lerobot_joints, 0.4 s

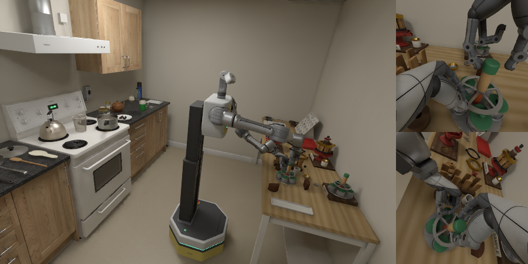R joints 84 26 -92 84 83 -49 14, 658 56 995, -11 -25 -96, 43 86 -27, 41, tips 14 22 134, 25 79 135, 7 80 136, -11 44 71. L joints 21 34 -48 101 4 -44 98, 643 104 905, 20 -62 -76, -95 -31 -1, 0, tips 19 -44 118, 20 -56 121, 7 -49 68, -11 -47 60. Torso joints 857. Base. Camera 287 -1555 1772, -22 90 -37, 96 28 9
{"right_j1.pos": 83.8, "right_j2.pos": 25.7, "right_j3.pos": -91.9, "right_j4.pos": 83.9, "right_j5.pos": 82.7, "right_j6.pos": -49.2, "right_j7.pos": 14.0, "right_grip.pos": 40, "right_thumb_x.pos": 13.9, "right_thumb_y.pos": 22.0, "right_thumb_z.pos": 134.1, "right_index_x.pos": 25.2, "right_index_y.pos": 79.4, "right_index_z.pos": 135.4, "right_middle_x.pos": 7.3, "right_middle_y.pos": 79.6, "right_middle_z.pos": 135.6, "right_ring_x.pos": -11.1, "right_ring_y.pos": 43.8, "right_ring_z.pos": 71.0, "left_j1.pos": 20.8, "left_j2.pos": 33.8, "left_j3.pos": -48.2, "left_j4.pos": 101.2, "left_j5.pos": 4.2, "left_j6.pos": -44.4, "left_j7.pos": 98.2, "left_grip.pos": 0, "left_thumb_x.pos": 19.0, "left_thumb_y.pos": -44.1, "left_thumb_z.pos": 118.0, "left_index_x.pos": 20.5, "left_index_y.pos": -55.7, "left_index_z.pos": 120.9, "left_middle_x.pos": 7.3, "left_middle_y.pos": -48.7, "left_middle_z.pos": 67.8, "left_ring_x.pos": -10.9, "left_ring_y.pos": -47.1, "left_ring_z.pos": 60.0, "t1.pos": 856.8, "forward.pos": 0.0, "left.pos": 0.0, "turn_left.pos": 0.0}

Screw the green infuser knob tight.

{"right_j1.pos": 81.4, "right_j2.pos": 19.4, "right_j3.pos": -81.4, "right_j4.pos": 69.0, "right_j5.pos": 103.4, "right_j6.pos": -65.0, "right_j7.pos": -53.5, "right_grip.pos": 40, "right_thumb_x.pos": 14.3, "right_thumb_y.pos": 21.5, "right_thumb_z.pos": 134.1, "right_index_x.pos": 25.2, "right_index_y.pos": 79.4, "right_index_z.pos": 135.5, "right_middle_x.pos": 7.3, "right_middle_y.pos": 79.7, "right_middle_z.pos": 135.6, "right_ring_x.pos": -11.1, "right_ring_y.pos": 43.8, "right_ring_z.pos": 71.1, "left_j1.pos": 20.4, "left_j2.pos": 33.4, "left_j3.pos": -48.3, "left_j4.pos": 99.9, "left_j5.pos": 3.8, "left_j6.pos": -43.5, "left_j7.pos": 98.1, "left_grip.pos": 0, "left_thumb_x.pos": 17.8, "left_thumb_y.pos": -46.2, "left_thumb_z.pos": 119.2, "left_index_x.pos": 20.6, "left_index_y.pos": -51.6, "left_index_z.pos": 119.6, "left_middle_x.pos": 7.3, "left_middle_y.pos": -47.9, "left_middle_z.pos": 68.4, "left_ring_x.pos": -10.9, "left_ring_y.pos": -46.5, "left_ring_z.pos": 60.1, "t1.pos": 856.0, "forward.pos": -0.1, "left.pos": 0.0, "turn_left.pos": 0.0}
